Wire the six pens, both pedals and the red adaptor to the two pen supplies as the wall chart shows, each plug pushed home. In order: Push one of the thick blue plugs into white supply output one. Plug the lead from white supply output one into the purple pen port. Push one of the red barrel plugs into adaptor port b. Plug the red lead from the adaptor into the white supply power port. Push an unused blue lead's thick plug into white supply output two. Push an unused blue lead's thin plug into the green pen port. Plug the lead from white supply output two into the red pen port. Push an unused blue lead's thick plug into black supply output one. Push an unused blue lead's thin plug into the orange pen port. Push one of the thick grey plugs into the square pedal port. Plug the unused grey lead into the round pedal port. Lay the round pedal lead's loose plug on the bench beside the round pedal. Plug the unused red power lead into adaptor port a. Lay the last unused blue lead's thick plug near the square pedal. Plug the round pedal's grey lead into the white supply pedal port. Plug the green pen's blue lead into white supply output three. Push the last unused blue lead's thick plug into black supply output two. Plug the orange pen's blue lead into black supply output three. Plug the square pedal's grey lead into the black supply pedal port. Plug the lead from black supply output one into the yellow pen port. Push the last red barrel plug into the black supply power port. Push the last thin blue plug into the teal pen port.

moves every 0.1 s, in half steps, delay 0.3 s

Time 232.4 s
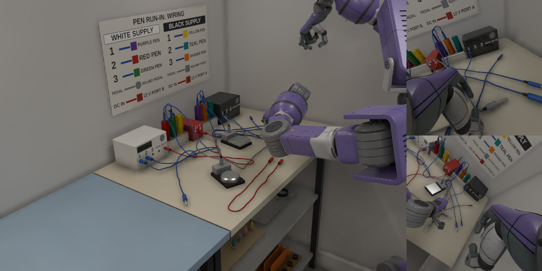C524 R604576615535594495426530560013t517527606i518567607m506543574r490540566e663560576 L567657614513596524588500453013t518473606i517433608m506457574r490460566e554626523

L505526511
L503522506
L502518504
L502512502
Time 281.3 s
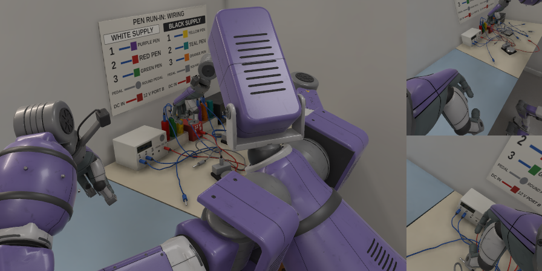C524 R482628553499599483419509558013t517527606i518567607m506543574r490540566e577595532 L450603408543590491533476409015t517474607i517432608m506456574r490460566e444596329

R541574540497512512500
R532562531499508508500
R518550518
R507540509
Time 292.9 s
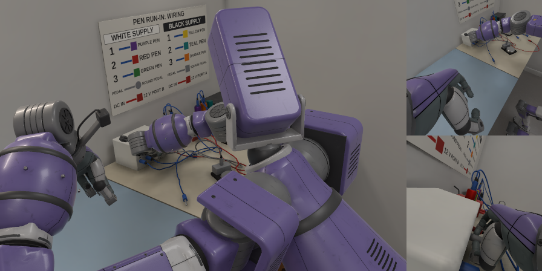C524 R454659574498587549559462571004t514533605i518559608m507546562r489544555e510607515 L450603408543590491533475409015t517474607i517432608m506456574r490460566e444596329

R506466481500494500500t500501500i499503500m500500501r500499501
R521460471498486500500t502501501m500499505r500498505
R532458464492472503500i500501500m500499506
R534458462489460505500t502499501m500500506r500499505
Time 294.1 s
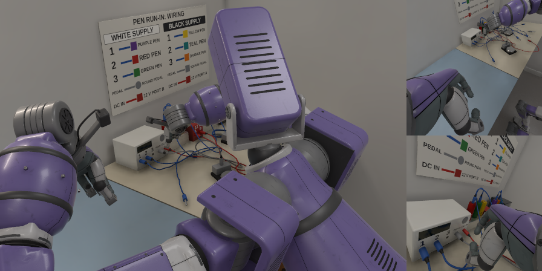C524 R462639555471593523506477597009t517530606i518564608m507544574r490540566e549587531 L450603408543590491533475409015t517474607i517432608m506456574r490460566e444596329

hold
hold
hold
hold
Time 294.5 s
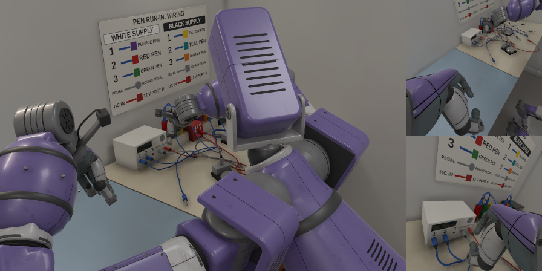C524 R463635551469594517494481598009t517530606i518564608m507544574r490540566e554586532 L450603408543590491533475409015t517474607i517432608m506456574r490460566e444597329

R500500502
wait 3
Rt500499501i499502502
Rt501493509i498510511
Rt501482516i497525517
Rt500469516i498533513
Rt498468508i500526505
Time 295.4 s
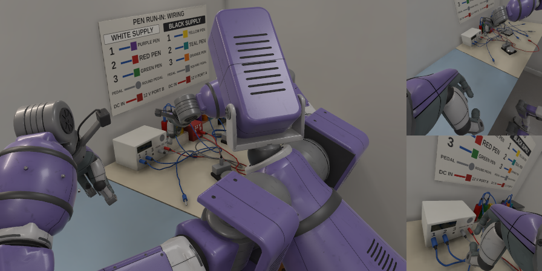C524 R463635551469594517495481598012t518528609i517567612m507544574r490540566e554586532 L450603408543590491533475409015t517474607i517432608m506456574r490460566e444597329

Rt498476501
Rt498488498i501507499
Ri500504499
hold
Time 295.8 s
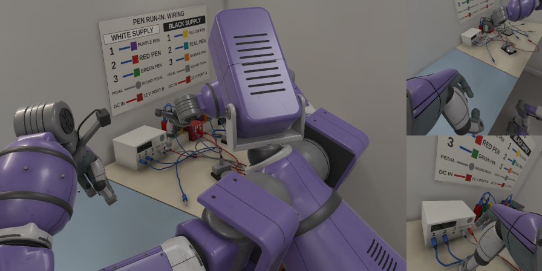C524 R463635551469594517495481598066t517492624i515602625m507544574r490540566e554586532 L450603408543590491533475409015t517474607i517432608m506456574r490460566e444597329

Rt499501500i500498500
R502500482496482504500t499507501i500492501
R506498461493460509500t500512501i500488501
R510496450491448511500t500515501i500486501
R509496453491444511500t500513500i500486500e577516501
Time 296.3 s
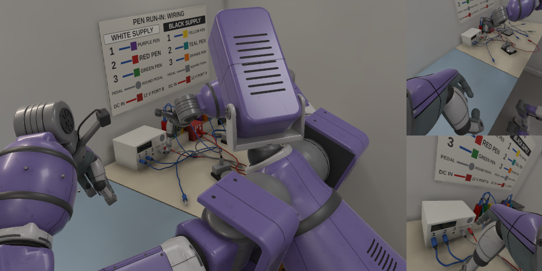C524 R463635550468593514491482598067t515490624i515601625m507544574r490540566e555587532 L450603408543590491533475409015t517474607i517432608m506456574r490460566e444597329

R507498457489442509500t500513500i500487500
R506500463489444509500t500514500i500488500
R506500465487444508500t500513500i500488500
R506502465487444508500t500511500i500488500
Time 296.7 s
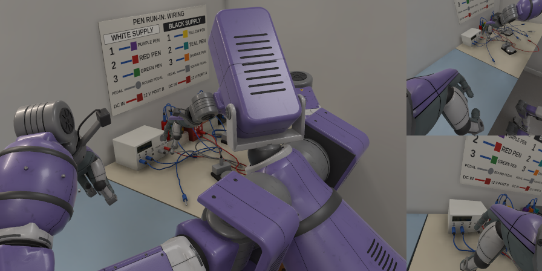C524 R464635540460591494455486588041t515507624i515583625m507544574r490540566e570591533 L450603408543590491533475409015t517474607i517432608m506456574r490460566e444597329

R506504467485444506500t500509500i500493500
R506508469484444504500t500508500i500495500
R507512471484444504500t500501499i500496499
R507516473486444502500t501512497i502484496m500500498r500500498
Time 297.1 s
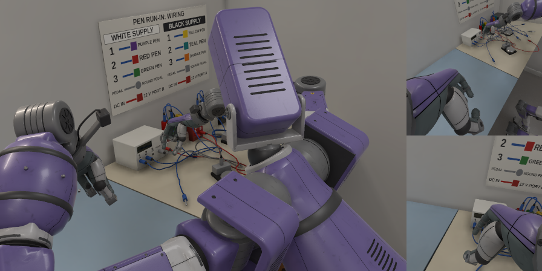C524 R466636531463588470425491565020t515522624i515570625m507544574r490540566e578594532 L450603408543590491533475409015t517474607i517432608m506456574r490460566e444597329

R509522477486444500500t500502500i500499500m499500500r499500500e475518507
R511526477486444500500t501511498i501492498m500500499r500500499e463520508
R514534480486442498500t499495501i498507502m500500501r500500501
R514540484485444496500t499496501m500500501
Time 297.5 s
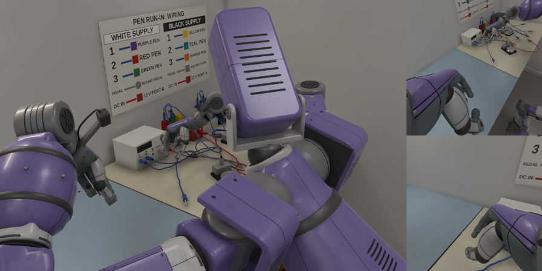C524 R468639525479584449405495532005t516531623i517559623m506544573r490540565e576598533 L450603408543590491533475409015t517474607i517432608m506456574r490460566e444596329

R518554482487450495500
R522568479490458497500
R516554484494474499500i500501500
R507524493498490498500
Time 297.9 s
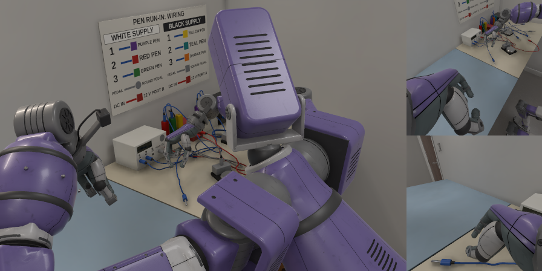C524 R472647521503578438400499494012t515527624i515565625m506544574r490540566e566604534 L450603408543590491533475409015t517474607i517432608m506456574r490460566e444597329

hold
hold
R503506477
R507512453e514494500
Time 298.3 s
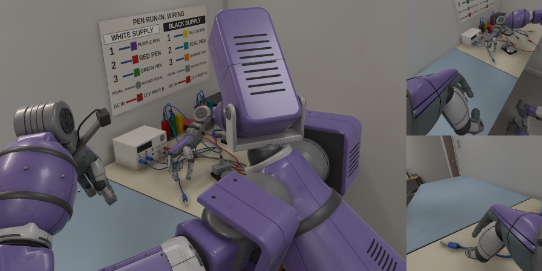C524 R475654519511576436402500483013t515527624i515566625m506544574r490540566e563608534 L450603408543590491533475409015t517474607i517432608m506456574r490460566e444597329

R508516445
R506516451
R506522463500500500500
R505522475
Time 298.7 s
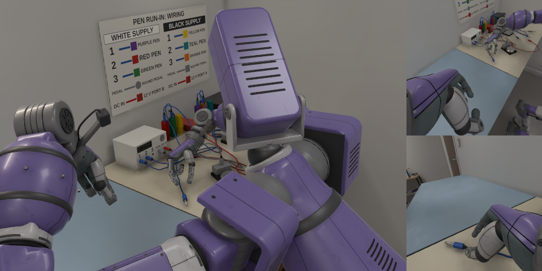C524 R476656511511576436402500483013t515527624i515566625m506544574r490540566e565607534 L450603408543590491533475409015t517474607i517432608m506456574r490460566e444597329

R502520486
R501520492
R500516496
R500512498
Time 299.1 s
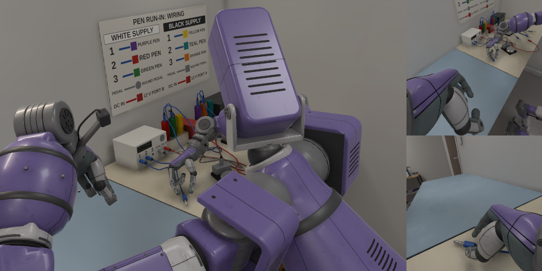C524 R477660505511576436402500483013t515527624i515566625m506544574r490540566e567609534 L450603408543590491533475409015t517474607i517432608m506456574r490460566e444597329

hold
hold
hold
Rt499505500i500496500
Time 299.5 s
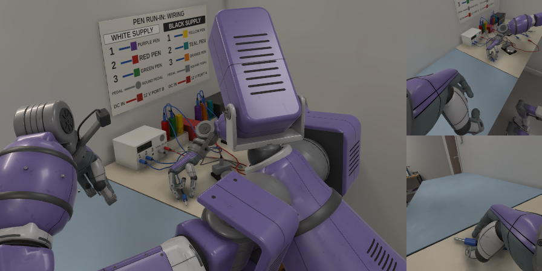C524 R477662505511576436402500483013t516527624i515566625m506544574r490540566e566610534 L450603408543590491533475409015t517474607i517432608m506456574r490460566e444597329

hold
Rt499505500i500496500
Rt499505500i500495500
Rt499505500
Rt499505500i501495500
Ri500498500
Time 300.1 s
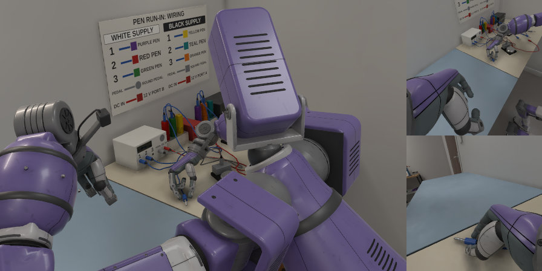C524 R477662505511576436402500483007t516531625i515562625m506544574r490540566e566610534 L450603408543590491533475409015t517474607i517432608m506456574r490460566e444597329

Rt499507498i501493498m500500499
Rt500514495i502487495m500500497r500500497
Rt500519492i503482492
Rm500500497r500500497
Rt500512496i502489496m500500497r500500497
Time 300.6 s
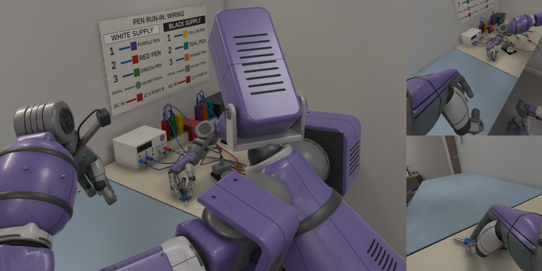C524 R477662505511576436402500483001t517535625i516558625m506544573r490541565e566610534 L450603408543590491533475409015t517474607i517432608m506456574r490460566e444597329

Rt499507498i501493498m500500497
Rm500500497r500500497
Rt499508497i501492497m500500497r500501497
R500496500t500511496i502489496m500500497
R500486500t500513495i502487495m500500497r500501497
R500470500t500508498i501493498m500500497
